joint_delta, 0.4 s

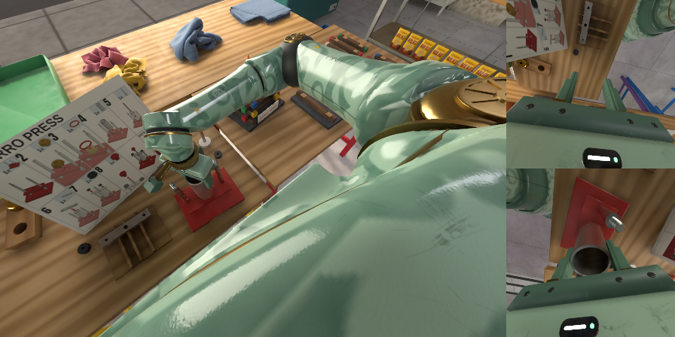R joints 77 24 -94 113 -143 104 117, 366 -57 142, 1 0 -100, 86 50 1, 56. L joints 117 63 -99 118 143 -117 4, 399 290 354, -1 0 -100, -100 -1 1, 47. Torso joints 368. Base. Head -39 62. Camera 105 -40 613, 36 -30 -88, -63 -78 0

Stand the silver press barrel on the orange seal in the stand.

R497500498499497497501514 L501500500500501499500500 B500500500
